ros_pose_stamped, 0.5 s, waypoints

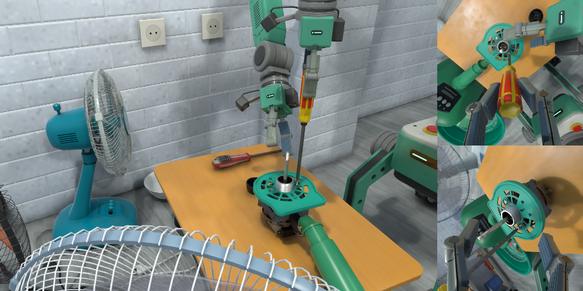R 494 -142 410, 29 64 -71, -73 -33 -60, 81. L 483 -86 560, -1 1 -100, -58 -82 0, 24. Base. Camera 936 429 788, -40 -79 -46, -89 46 0
right_pose: {position: {x: 0.4945, y: -0.1418, z: 0.4100}, orientation: {x: -0.817, y: 0.436, z: 0.021, w: 0.378}}
right_gripper: {position: 0.0805}
left_pose: {position: {x: 0.4828, y: -0.0861, z: 0.5600}, orientation: {x: -0.953, y: 0.302, z: 0.005, w: 0.002}}
left_gripper: {position: 0.0235}
base: {forward: 0.0000, left: 0.0000, turn_left: 0.000}

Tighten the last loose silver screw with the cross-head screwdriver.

right_pose: {position: {x: 0.4948, y: -0.1421, z: 0.4099}, orientation: {x: -0.816, y: 0.436, z: 0.021, w: 0.379}}
left_pose: {position: {x: 0.4849, y: -0.0855, z: 0.5573}, orientation: {x: -0.611, y: 0.792, z: 0.007, w: 0.006}}
left_gripper: {position: 0.0000}
base: {forward: 0.0000, left: 0.0001, turn_left: 0.000}
